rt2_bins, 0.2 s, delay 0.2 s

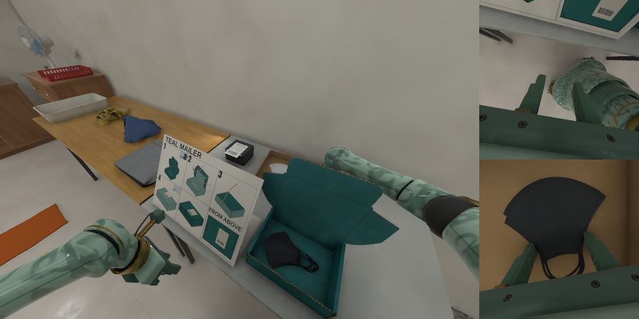R 556 -471 778, 18 -12 -98, -57 -82 0, 72. L 352 134 848, 11 -29 -95, -75 -65 11, 40. Base. Head -12 40. Camera 167 -17 1338, 75 -16 -64, -21 -98 0

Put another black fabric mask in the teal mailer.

0 128 128 128 128 128 128 100 128 128 128 128 128 128 162 128 128 128 128 128
